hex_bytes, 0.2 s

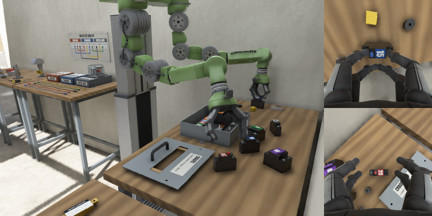R 209 348 713, 8 82 -57, -99 0 -13, 85, tips 19 -50 146, 18 51 146, -18 50 147, -18 -50 147. L 583 424 1387, 0 100 0, -62 0 78, 33, tips 18 23 146, 18 -26 146, -18 -5 140, -18 5 140. Base. Camera 485, -1 32 95, 100 4 0

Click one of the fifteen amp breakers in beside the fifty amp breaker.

8008008008008008005198008008008008008008008008008008008007F980278D800800800D9480086283280077B85180079483D80086C83D800800800
